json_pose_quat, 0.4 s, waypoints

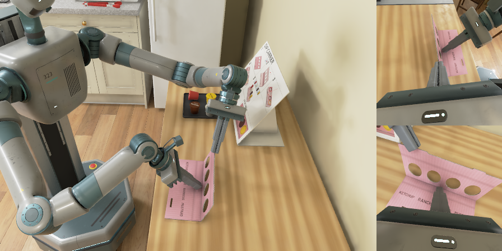R 732 -60 19, 53 37 -76, 58 -82 1, 0. L 748 47 105, 4 -57 -82, -92 -35 20, 2. Base. Camera 990 -669 834, -34 69 -64, 89 45 2
{"right": {"position": [0.732, -0.060, 0.019], "rotation": [0.101, -0.895, -0.285, -0.328], "gripper": 0.000}, "left": {"position": [0.748, 0.047, 0.105], "rotation": [0.242, 0.801, -0.517, 0.180], "gripper": 0.002}, "base": [0.000, 0.000, 0.000]}

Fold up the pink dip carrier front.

{"right": {"position": [0.695, -0.073, 0.029], "rotation": [0.101, -0.896, -0.284, -0.325]}, "left": {"position": [0.745, 0.043, 0.094], "rotation": [0.246, 0.801, -0.519, 0.169], "gripper": 0.000}}
